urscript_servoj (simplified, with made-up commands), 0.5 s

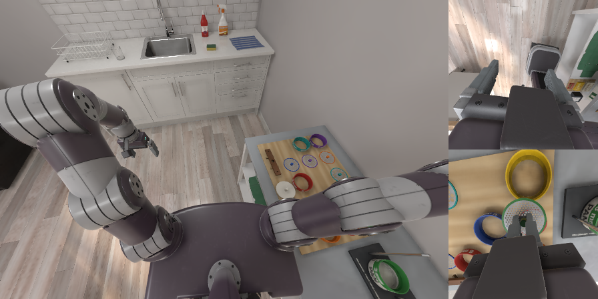R joints 86 33 28 91 3 15 -10, 97 -636 98, 3 -22 -98, -98 -20 2, 14. L joints 23 19 7 113 0 41 -23, 389 330 232, 0 0 -100, 0 -100 0, 94. Torso joints 759. Base. Camera 11 -6 802, 55 -3 -83, -6 -100 0
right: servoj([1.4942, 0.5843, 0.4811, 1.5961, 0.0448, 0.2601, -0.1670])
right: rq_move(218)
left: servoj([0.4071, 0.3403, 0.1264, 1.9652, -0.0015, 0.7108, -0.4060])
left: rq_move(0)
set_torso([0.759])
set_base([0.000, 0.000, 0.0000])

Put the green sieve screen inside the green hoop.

right: servoj([1.7668, 0.4065, 0.5597, 1.8092, 0.0508, 0.1646, -0.3521])
right: rq_move(255)
left: servoj([0.4076, 0.3404, 0.1264, 1.9650, -0.0007, 0.7108, -0.4072])
set_base([0.000, 0.000, -0.0001])
